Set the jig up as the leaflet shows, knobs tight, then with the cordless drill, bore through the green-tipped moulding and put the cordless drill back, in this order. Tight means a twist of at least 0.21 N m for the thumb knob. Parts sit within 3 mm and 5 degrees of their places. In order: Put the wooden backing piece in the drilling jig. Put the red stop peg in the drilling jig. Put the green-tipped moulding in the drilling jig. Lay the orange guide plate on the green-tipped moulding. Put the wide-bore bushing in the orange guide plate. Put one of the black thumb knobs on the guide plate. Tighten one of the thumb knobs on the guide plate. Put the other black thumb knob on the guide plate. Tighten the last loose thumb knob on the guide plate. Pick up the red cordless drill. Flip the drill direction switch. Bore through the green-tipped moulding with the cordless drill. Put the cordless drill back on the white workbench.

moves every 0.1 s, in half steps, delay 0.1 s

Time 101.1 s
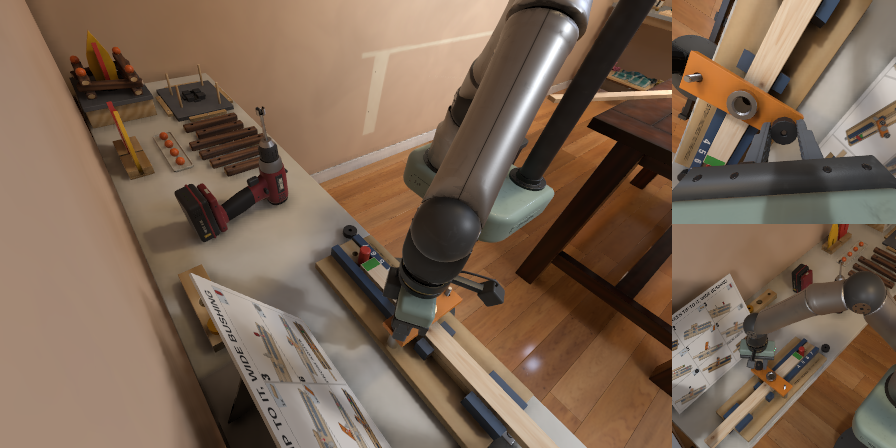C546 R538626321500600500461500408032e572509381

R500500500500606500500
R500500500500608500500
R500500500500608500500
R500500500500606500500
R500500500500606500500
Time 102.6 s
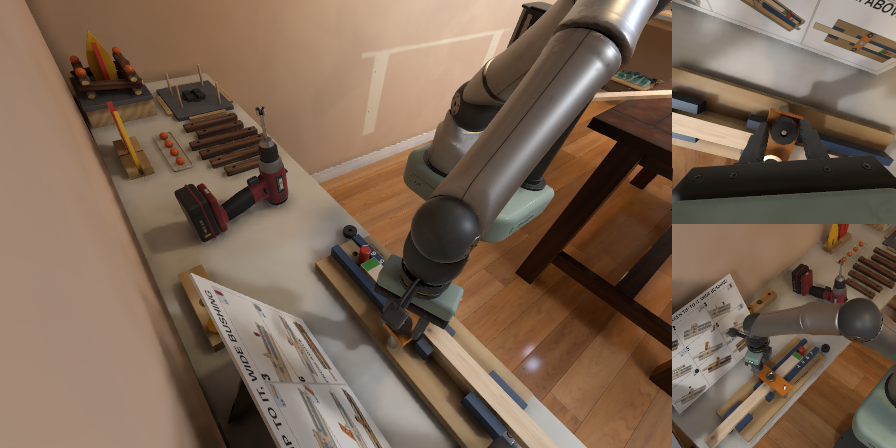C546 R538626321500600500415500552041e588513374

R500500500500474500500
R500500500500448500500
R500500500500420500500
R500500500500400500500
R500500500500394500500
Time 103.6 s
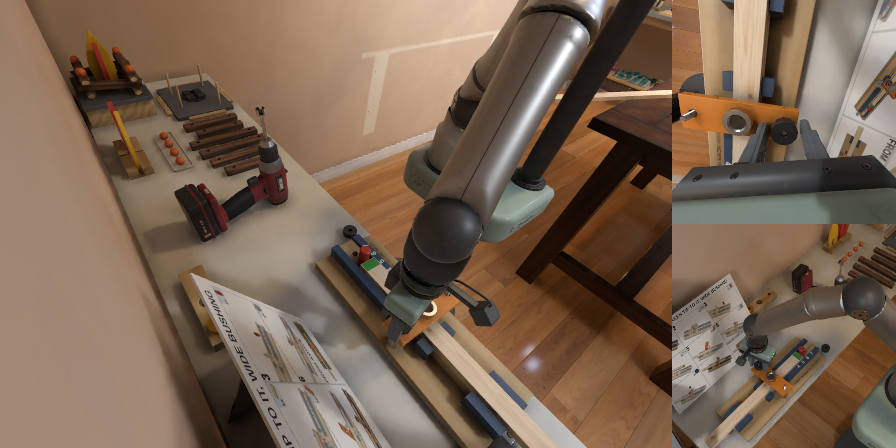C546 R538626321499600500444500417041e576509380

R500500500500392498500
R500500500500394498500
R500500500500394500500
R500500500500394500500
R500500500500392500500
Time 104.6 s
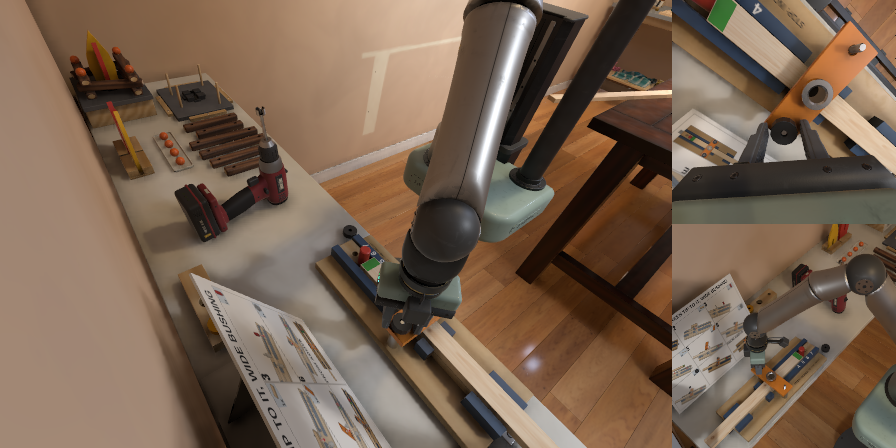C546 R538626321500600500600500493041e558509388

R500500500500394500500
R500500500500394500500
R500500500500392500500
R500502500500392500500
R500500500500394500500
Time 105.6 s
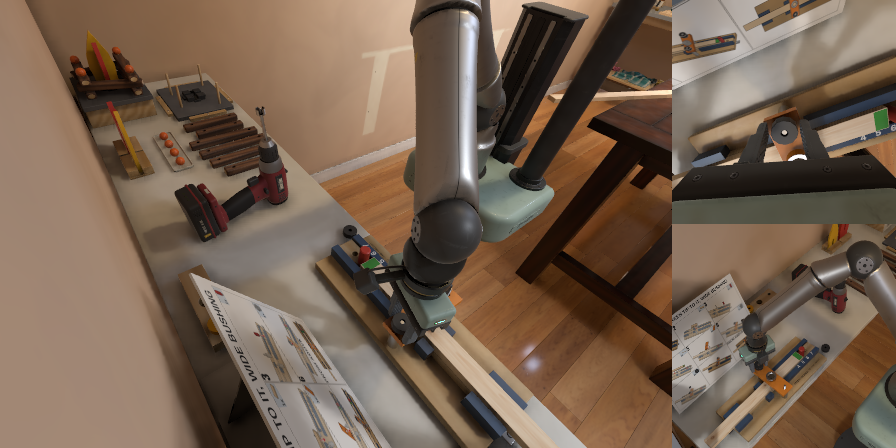C546 R538626321500600500457500590041e540515394

R500500500500414500500
R500500502500436500500
R500500500500464500500
hold
hold
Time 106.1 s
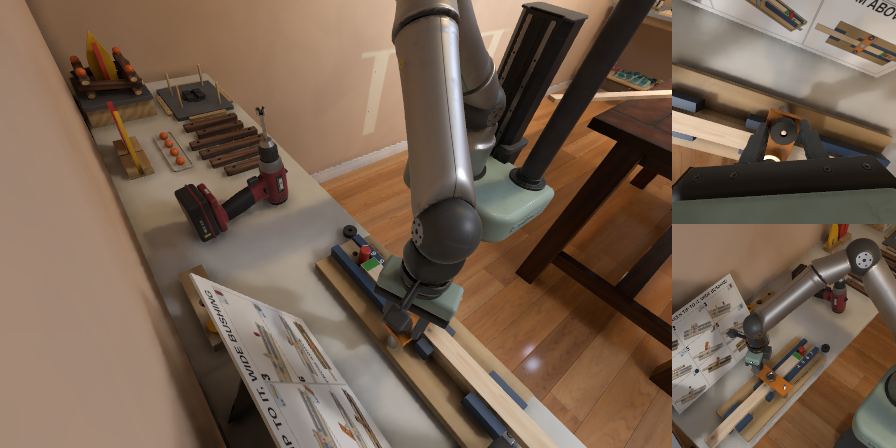C546 R538626321499600500413499549041e533518397

R500500502500502498482
hold
R500500500500500500500
hold
R500500500500504500500
R500500500500530500500
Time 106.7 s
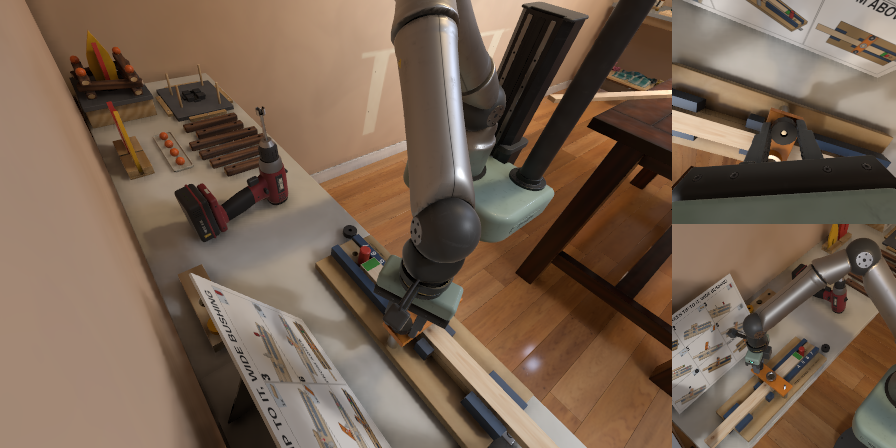C546 R538626321500600500413500549032e533519397

R500500500500558500500
R500500500500582500500
R500500500500600500500
R500500500500606500500
R500500500500608500500
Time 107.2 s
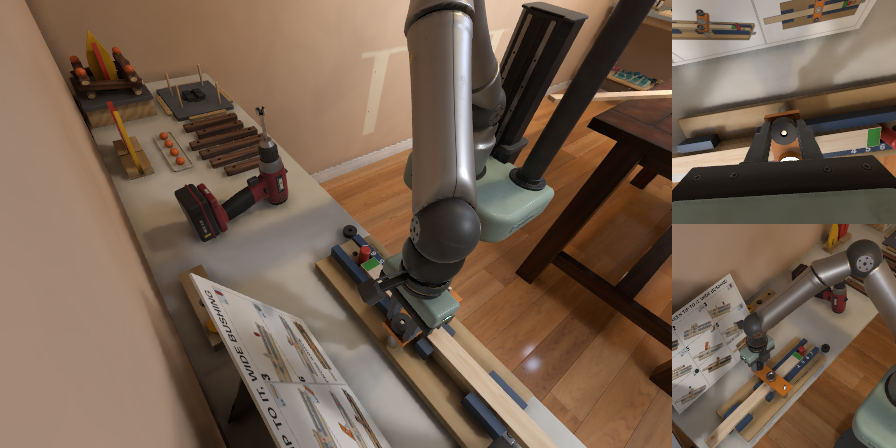C546 R538626321500600500458500591032e539515395

R500500500500608500500
R500500500500606500500
R500500500500606500500
R500500500500608500500
R500500500500608500500
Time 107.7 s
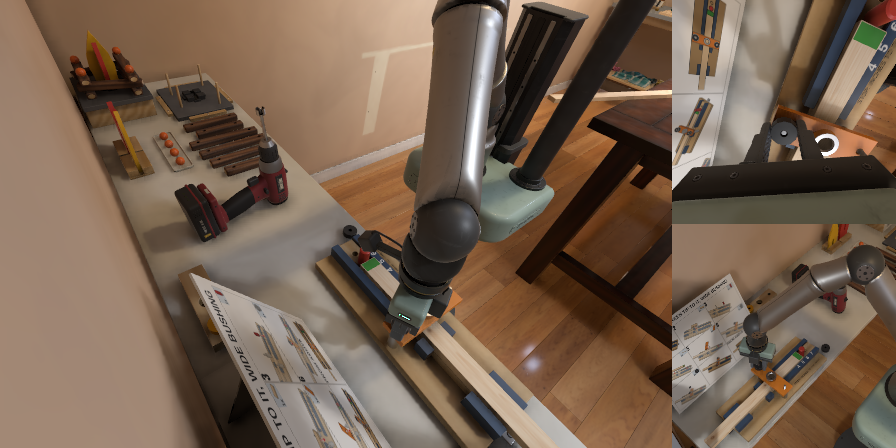C546 R538626321500600500557500582031e548511391

R500500500500604500500
R500500500502592500500
R500500500502574500500
R500500500500544500500
hold
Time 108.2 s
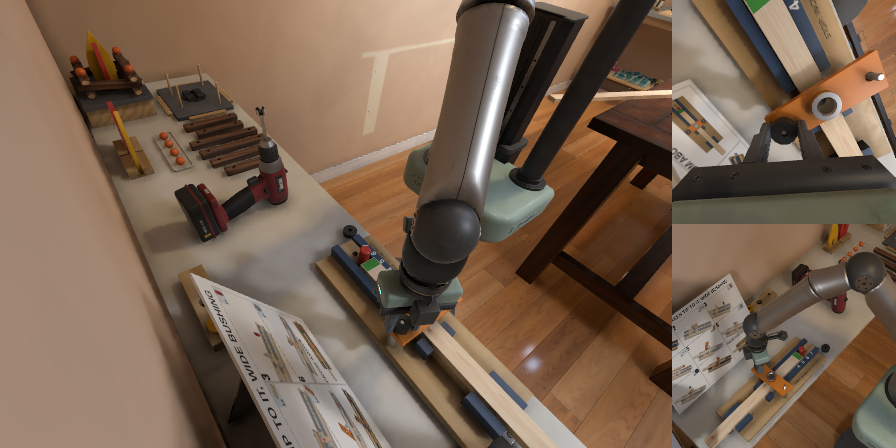C546 R538626321500600500600500509034e556509388

hold
R500500500500502500510
R500500500500502500507
hold
hold
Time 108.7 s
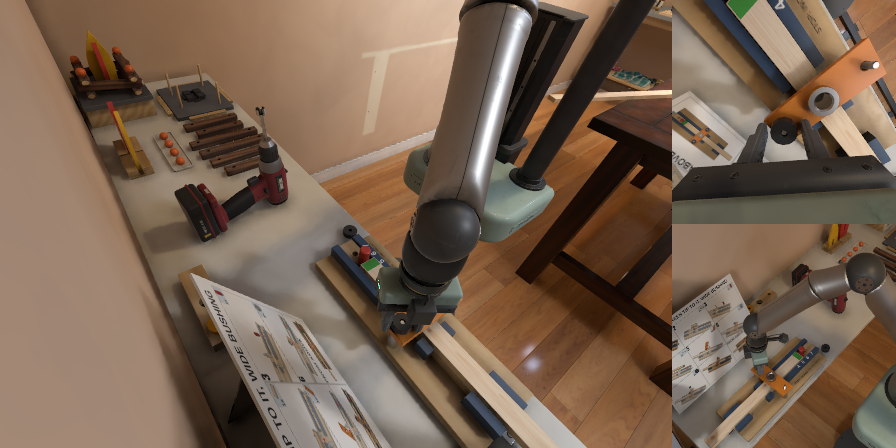C546 R538626321500600500600500502040e557509388

R500496500
R500476502
R498456509500498500500
R490456535500486500503
R478466565500474500507
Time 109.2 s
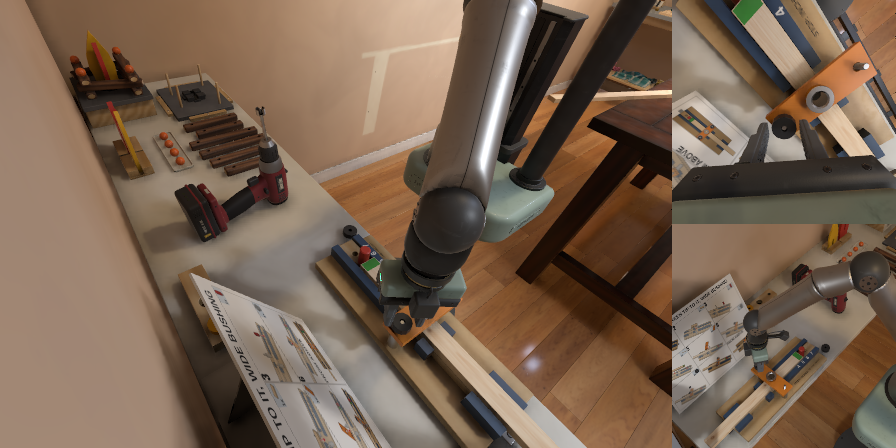C546 R538621322500600500600500502040e558507391

R461472579498470502500
R450478579498468502504
R441482575500468500500
R437488574502468500500
R444500578502470500500
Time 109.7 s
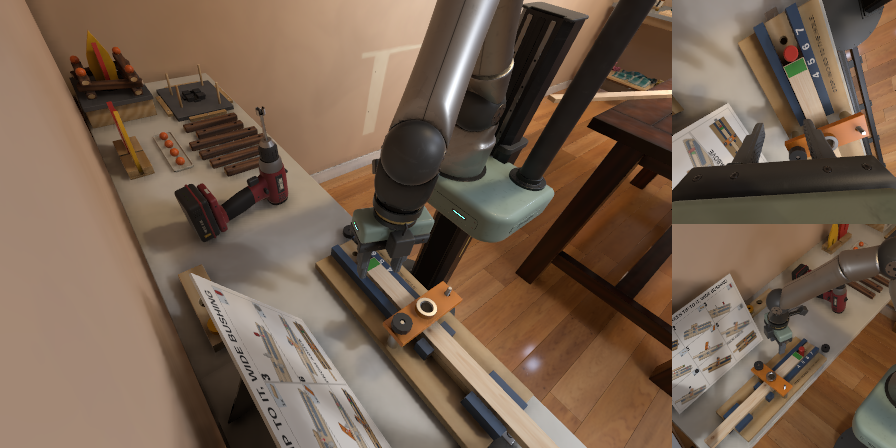C546 R526613342499600498595501530051e557499407

R458514584500470500500
R475530588500472500500
R491542588502474500503
R503550584502478502500
R511552582502480502500
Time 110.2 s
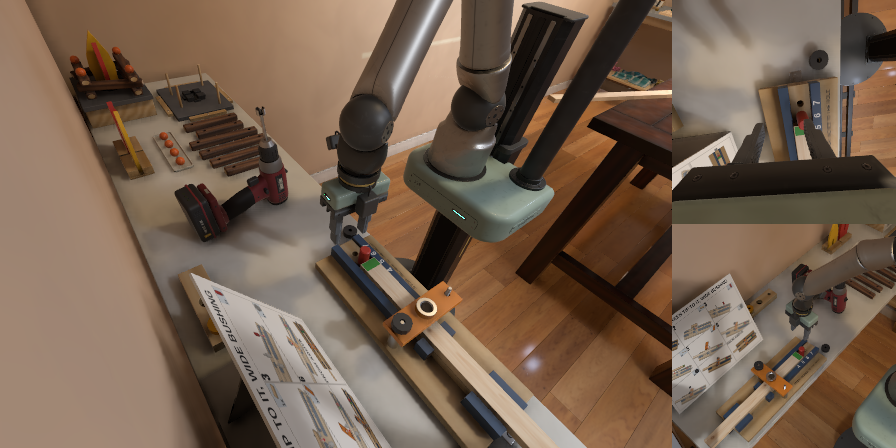C546 R516619365500600499583500555052e555497418

R516554580502478500500
R519552576500478500500
R516540560500482500500
R510528543502488500500
R505514521502494500500
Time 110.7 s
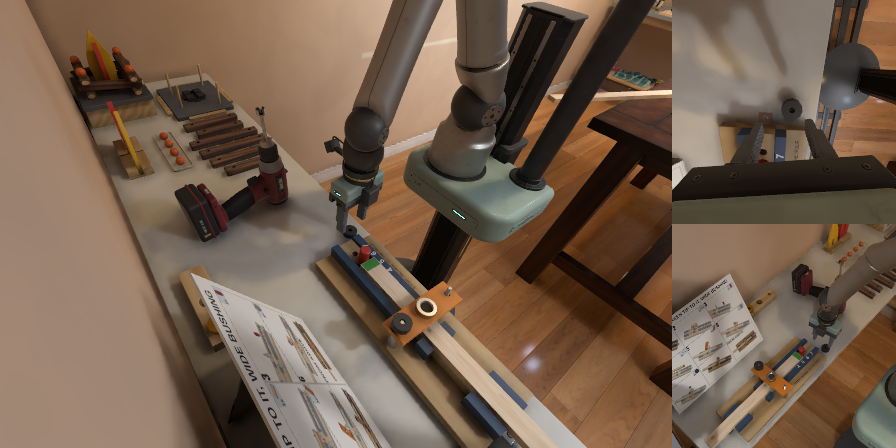C546 R520633386500600499571500571054e551497422

R501504506
R500500502
R500500500
R500502500500500500494
R500516500
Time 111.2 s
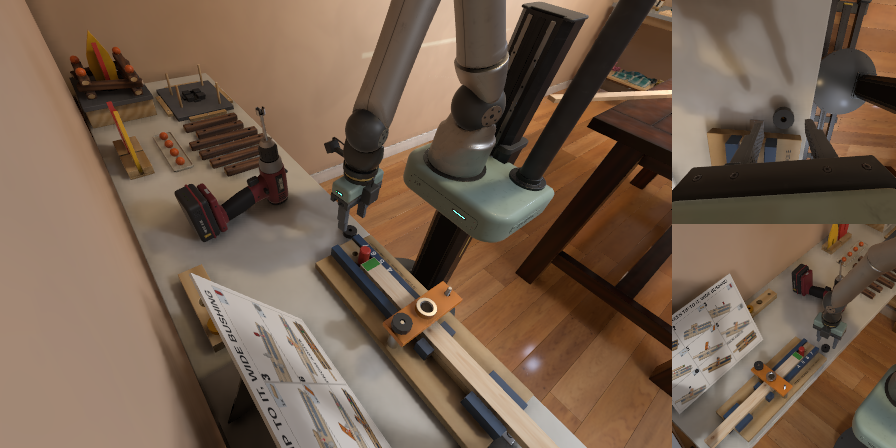C546 R521635389500600500569500573054e550497423

R500530500500500500492
R500534500
R500532500
R500528500
R500524500
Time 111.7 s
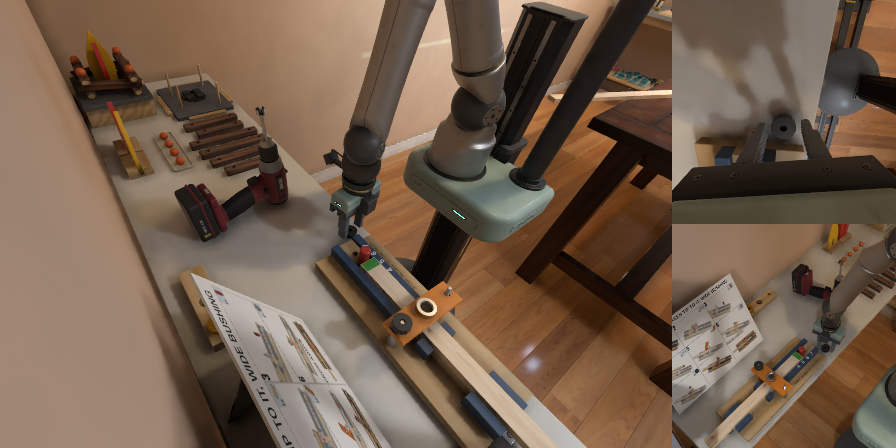C546 R521643389500600500569500573045e545501419

hold
R500502500
hold
R500500500500500500479
hold
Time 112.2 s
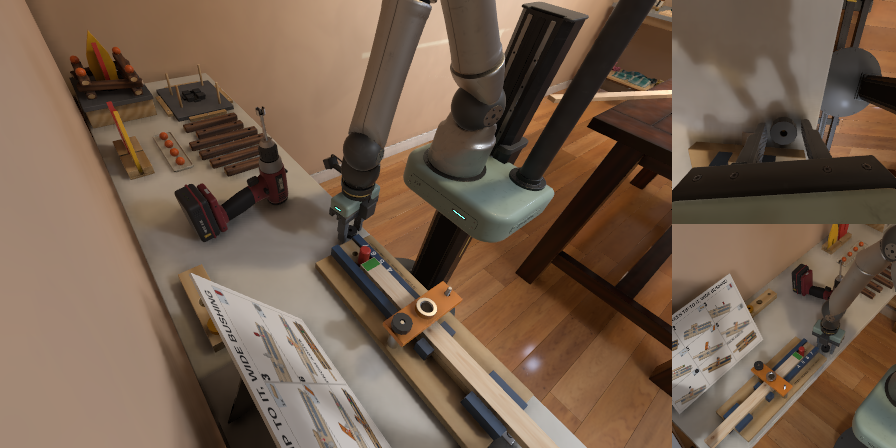C546 R521645389500600500569500573044e543503416

hold
hold
R500500500500500500492
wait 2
R500474500500498500500
R503446495
R514426482500492498500
R523416466501486496500
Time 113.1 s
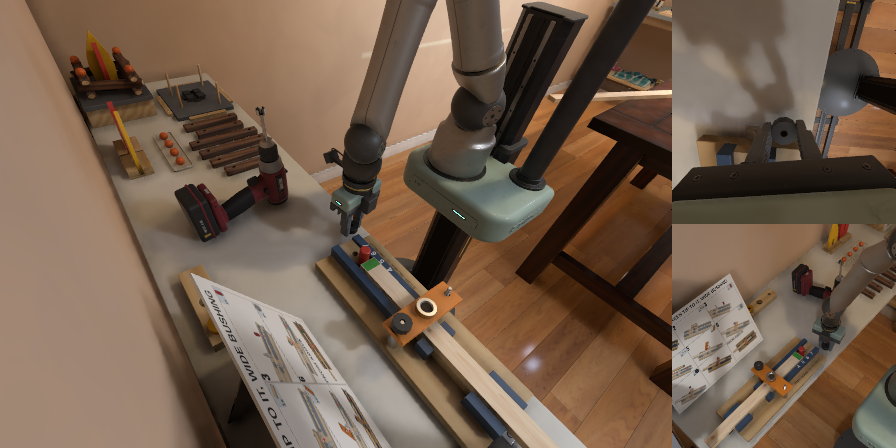C546 R521639389500600500568500573031e547500420

R529414456503484495500
R534418451501484496500
R537422444501482496500
R541428437501480496500
R546440430501478496500
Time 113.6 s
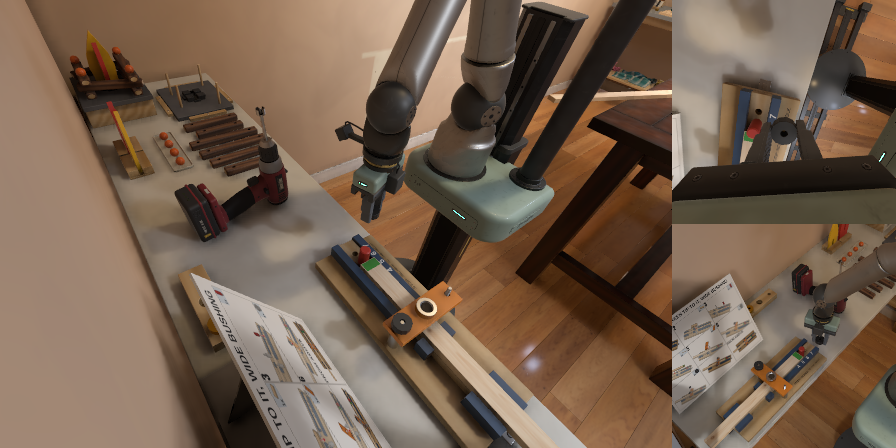C546 R529616377503600502556497583031e565492426

R549454427501476496500
R554476422499474496500
R559498419498472498500
R564516420498470500500
R565530428497468503500
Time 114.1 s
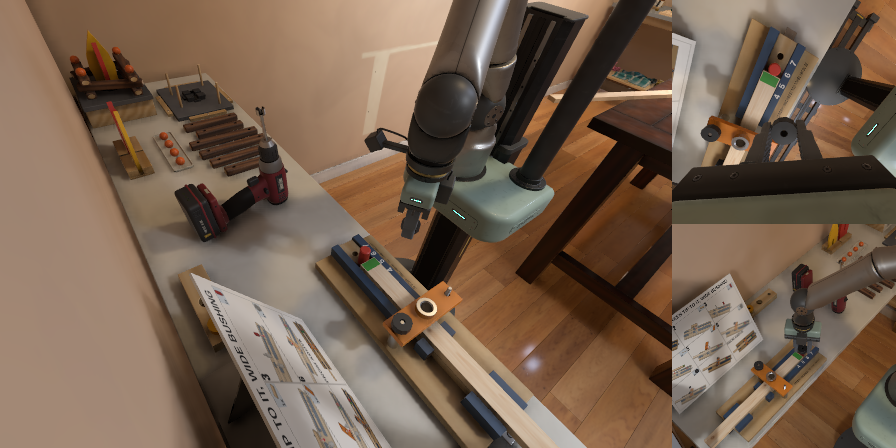C546 R544606356505600503534495594031e567492421

R567536433495468505500
R567536442493470506500
R547538463495478503500
R521540483497490503500
R505526495
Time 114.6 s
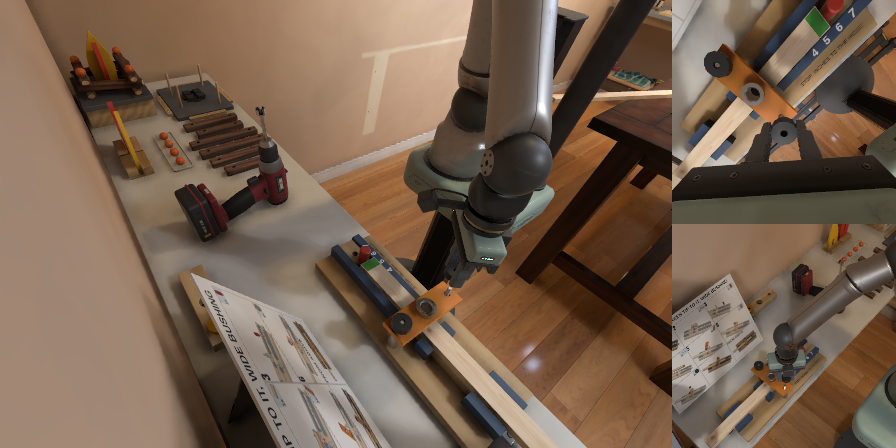C546 R562615339500600501507499600031e561497407

R500508500500500500500
hold
hold
R500506500
R500514500
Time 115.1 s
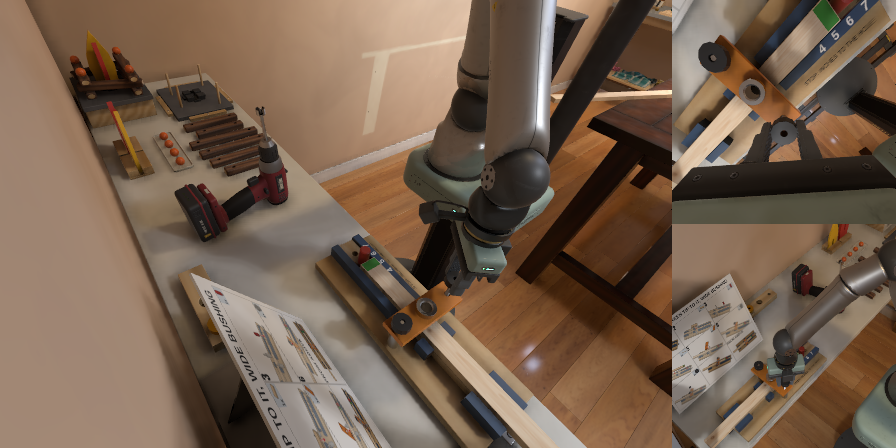C546 R562619339500600500506500600031e560499405

R498516500500498500500
R500512500
R500512500
R500514500
R500514500
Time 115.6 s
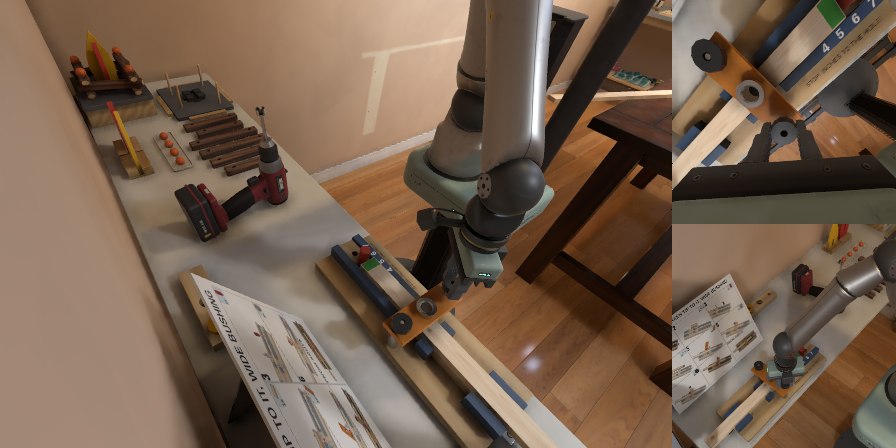C546 R562622339500600500505500600031e559500403

R500512500500508500500
R500508500500546500500
R500504500500588500500
R500504500500604500500
R500504500500608500500
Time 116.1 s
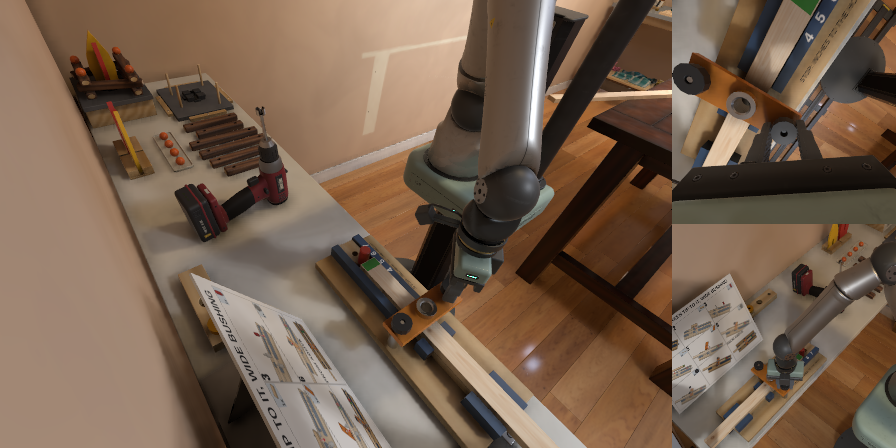C546 R562624339500600500539500592031e561500401

R500504500500610500500
R500504500500608500500
R500504500500608500500
R500504500500610500500
R500504500500608500500
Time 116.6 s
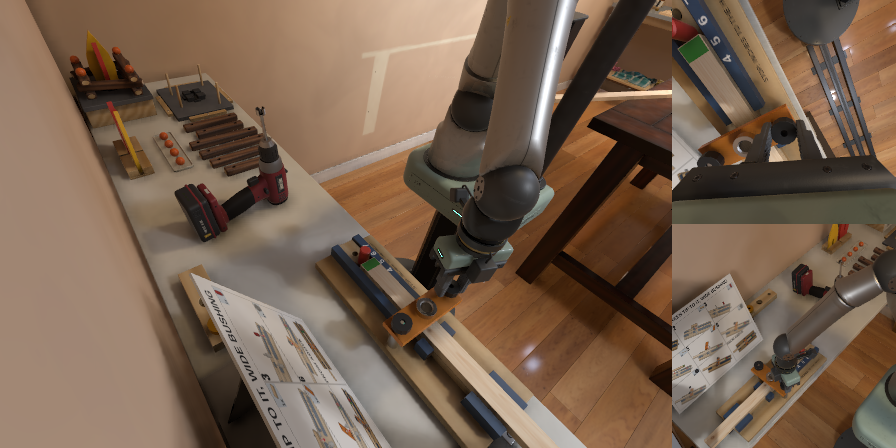C546 R562625339500600500599500513031e569499399

R500504500500608500500
R500504500500608500500
R500504500500610500500
R500504500500610500500
R500504500500608500500
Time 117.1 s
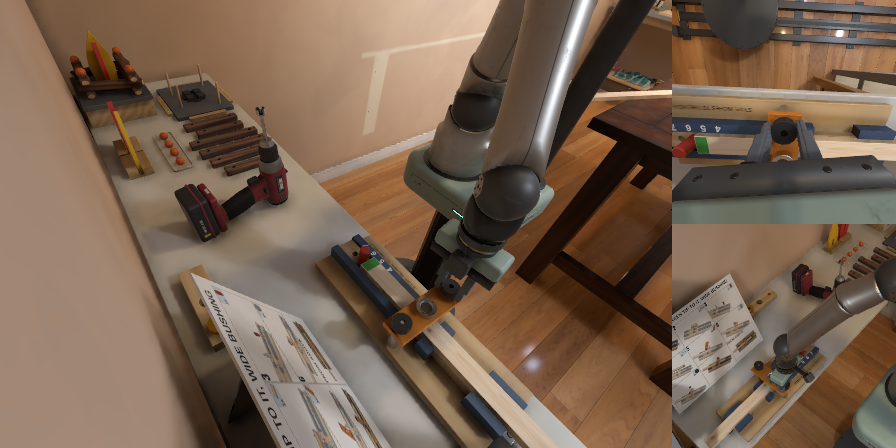C546 R562625339500600500561500421031e576498397

R500504500500608500500
R500504500500610500500
R500504500500610500500
R500504500500608500500
R500504500500608500500
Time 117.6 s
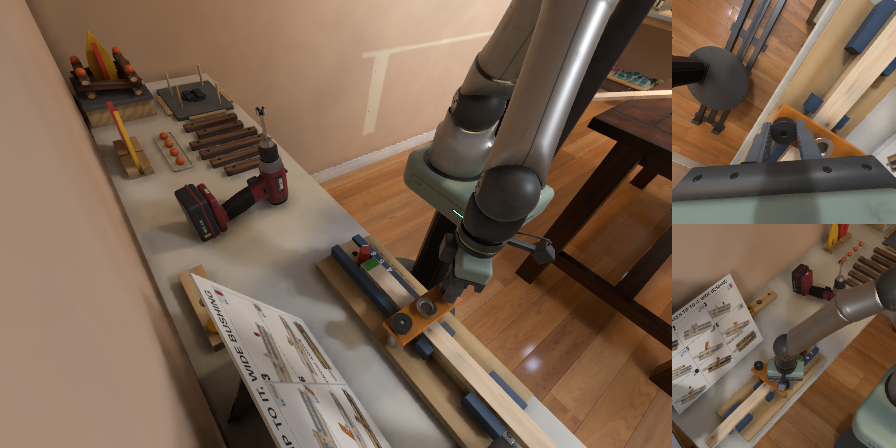C546 R562625339500600500462500407031e583498395

R500504500500608500500
R500504500500608500500
R500504500500610500500
R500504500500608500500
R500504500500600500500
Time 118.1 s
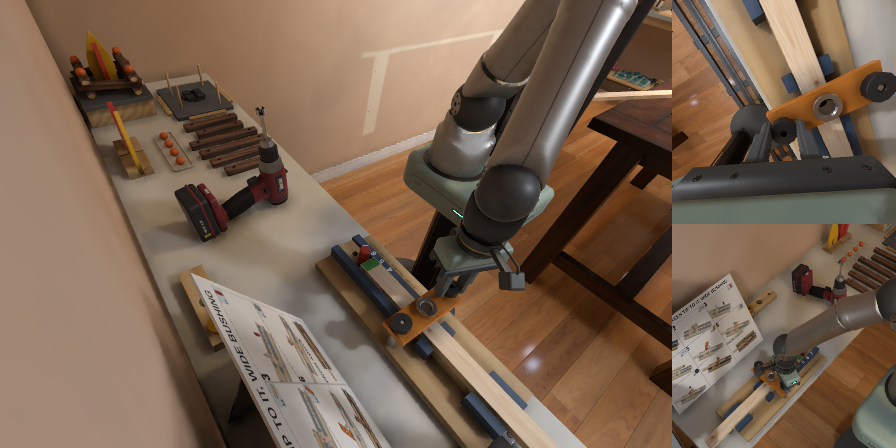C546 R562625339500600500401500486031e590499393

R500504500500562500500
R500504500500522500500
hold
hold
R500504500500500500510
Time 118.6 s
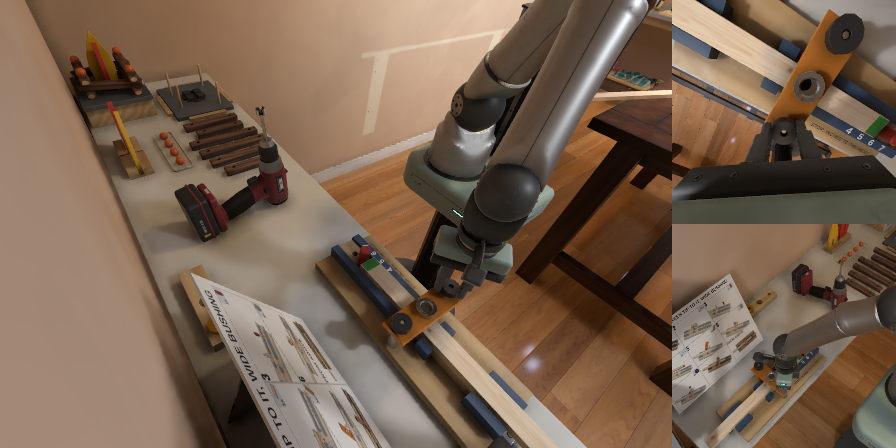C546 R562625339500600500406500533031e594500392

hold
hold
hold
R500498502500484500500
R500498500500452500500
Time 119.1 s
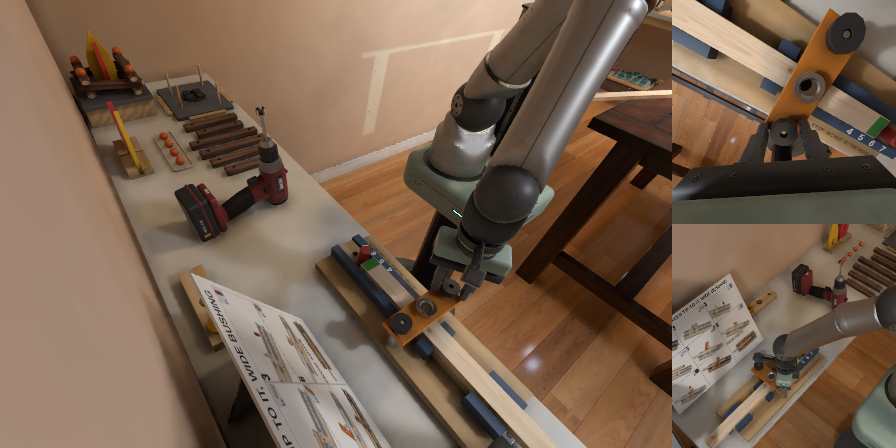C546 R562625339500600500406500533041e594500391

R500500500500424500500
R500502500500404500500
R500500500500396500500
R500498500500394500500
R500500500500392500500
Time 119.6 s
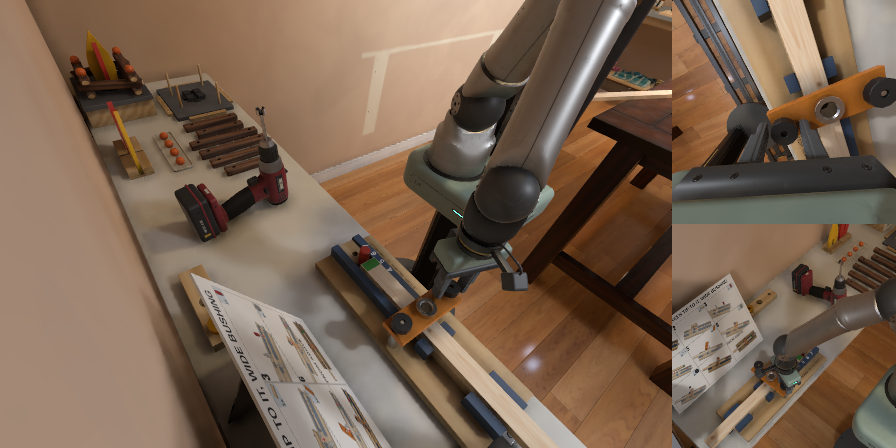C546 R562625339500600500408500460041e589499393

R500502500500392500500
R500500500500394500500
R500500500500394500500
R500500500500394500500
R500500500500394500500
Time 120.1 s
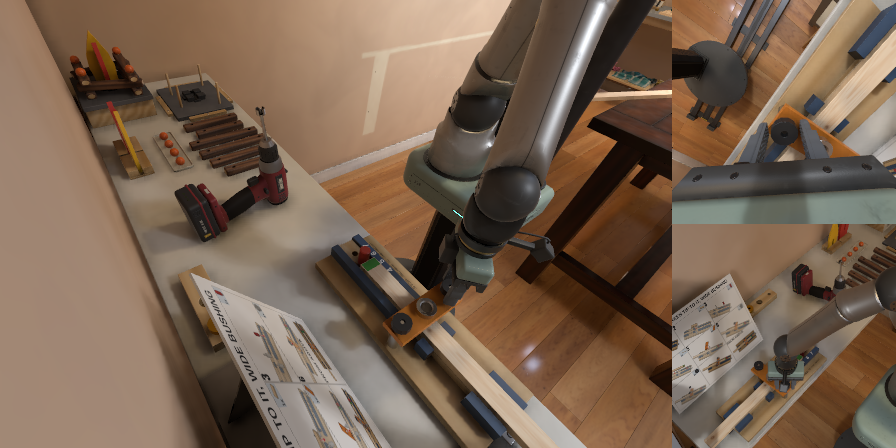C546 R562625339499600500488500401041e581498396

R500500500502392500500
R498500500502392500500
R500500498500394500500
R500500500500394500500
R500500500500394500500
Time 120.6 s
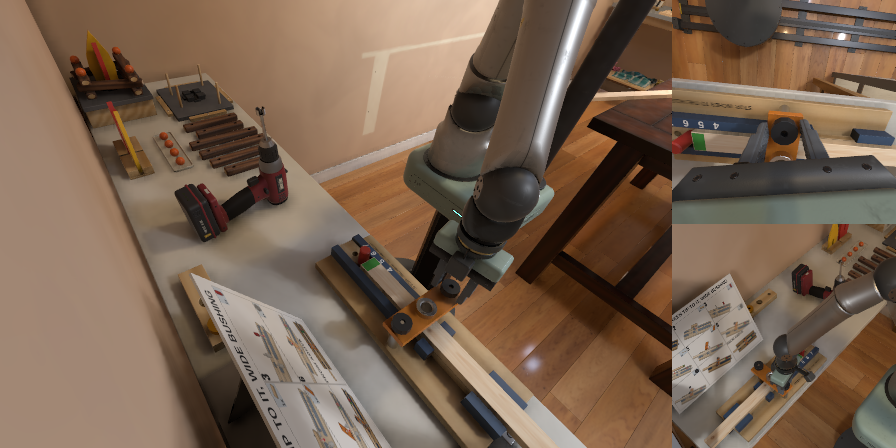C546 R562625339500600500580500440041e574498397

R500500500500392500500
R500500502502392500500
R500500500502394500500
R500500500500394500500
R500500500500392500500
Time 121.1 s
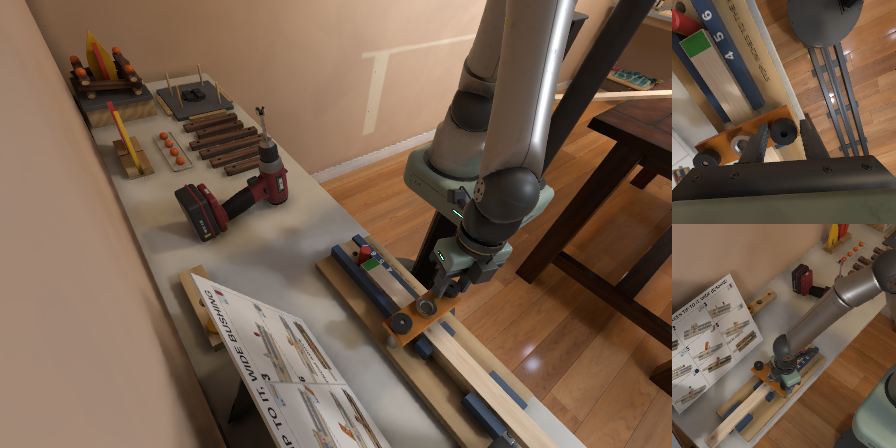C546 R562625339500600500592500538041e567499399

R500500500500392500500
R500502500500394500500
R500502502500394500500
R500500500500394500500e475506508
R500500500500394500500
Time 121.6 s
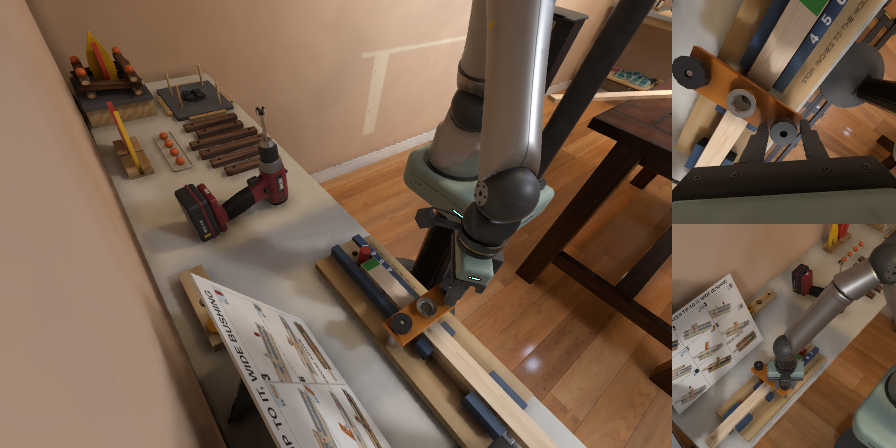C546 R562625339500600500513500599041e559501401

R500500500500392500500
R498500500500400500500
R500500500500414500500
R500500500500440500500
R500500500500474500500
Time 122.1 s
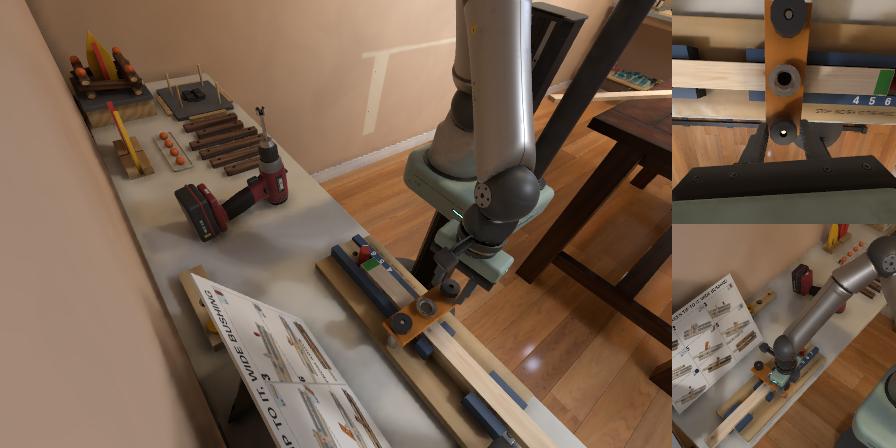C546 R562625339499600500426500567041e550504403

hold
hold
R500500500500502500482
hold
hold
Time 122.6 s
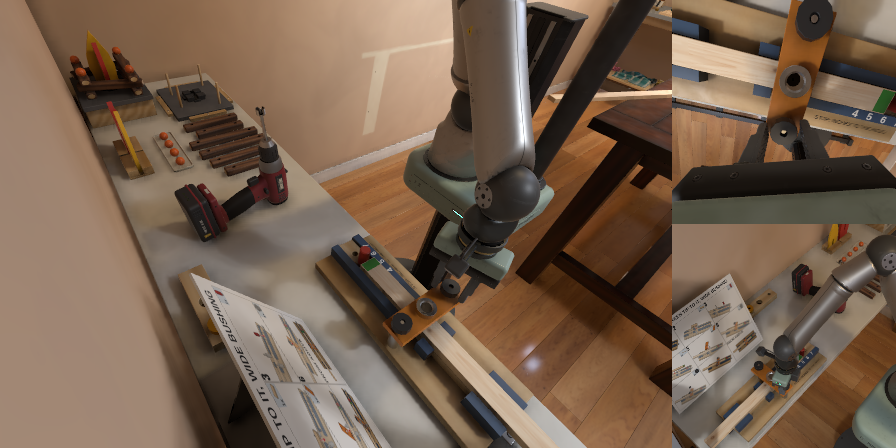C546 R562625339499600500419500558037e549504403

hold
R500500500500518500500
R500500500500548498500
R500500500500576500500
R500500500500594500500
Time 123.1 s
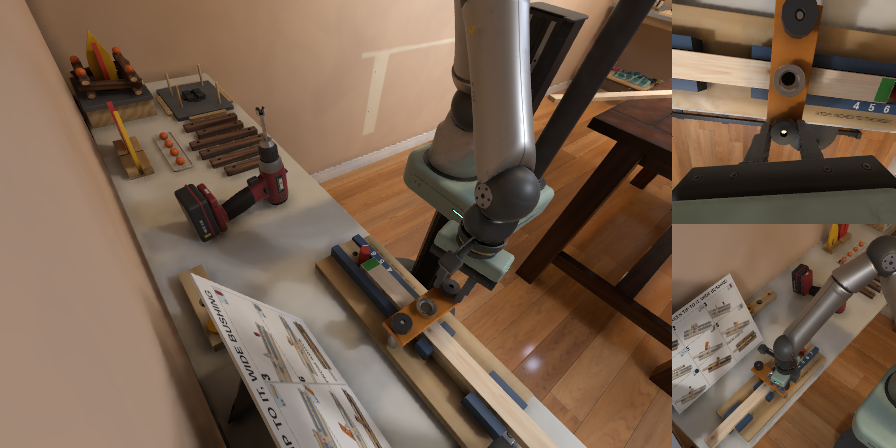C546 R562625339500600500430500572033e551504403

R500500500500604500500
R500500500500608500500
R500500500500608500500
R500500500500606500500
R500500500500606500500
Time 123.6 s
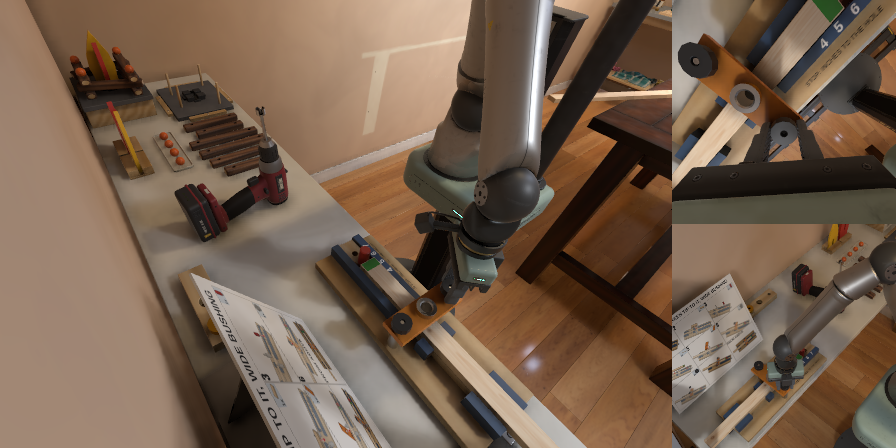C546 R562625339500600500521500598033e560501401

R500500500500608500500
R500500500500608500500
R500500500500606500500
R500500500500606500500
R500500500500608500500
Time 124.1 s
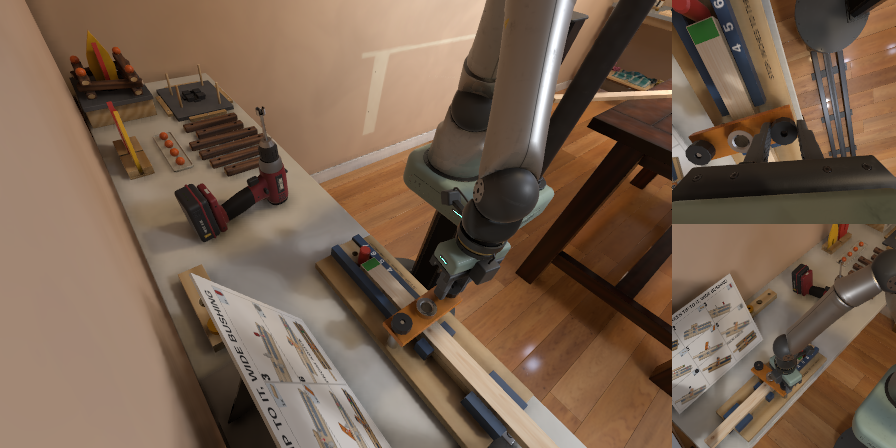C546 R562625339500600500595500531033e568499399

R500500500500608500500
R500500500500606500500
R500500500500606500500
R500500500500608500500
R500500500500608500500
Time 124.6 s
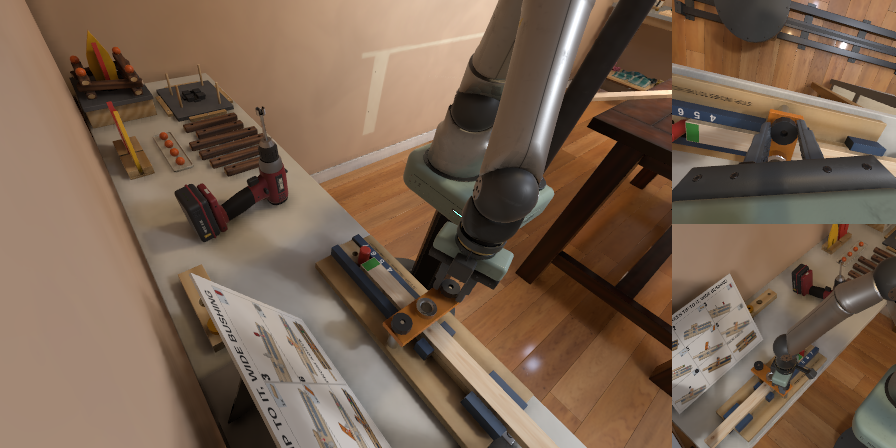C546 R562625339500600500575500434033e575499397

R500500500500608500500
R500500500500608500500
R500500500500606500500
R500500500500606500500
R500500500500608500500
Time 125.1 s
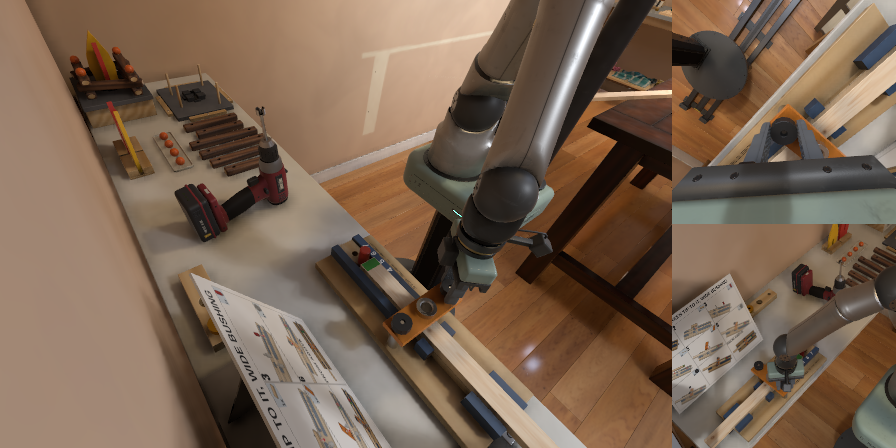C546 R562625339500600500480500402033e582499395

R500500500500608500500
R500500500500606500500
R500500500500606500500
R500500500500606500500
R500500500500600500500
